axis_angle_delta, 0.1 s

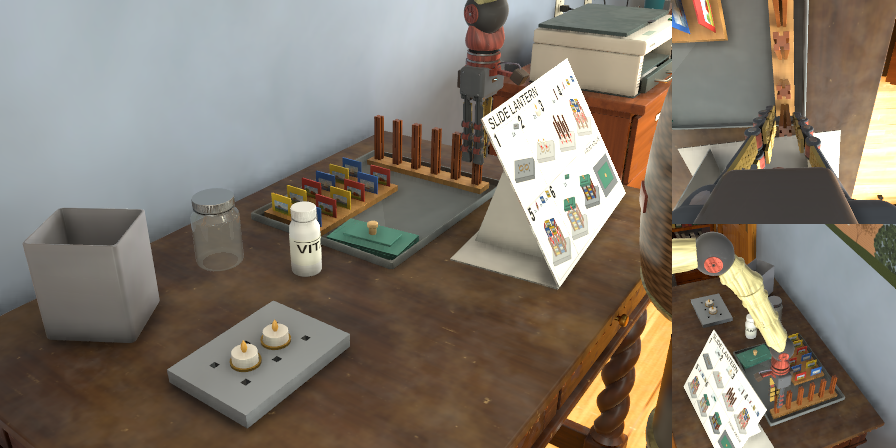R 479 -356 91, 0 1 -100, -38 -93 0, 28. Base. Camera 350 1041 629, 27 -85 -45, -96 -28 -3

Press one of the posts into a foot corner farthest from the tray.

position: 0.0 0.0 0.0; gripper: 0.0
base: 0.0 0.0 0.0
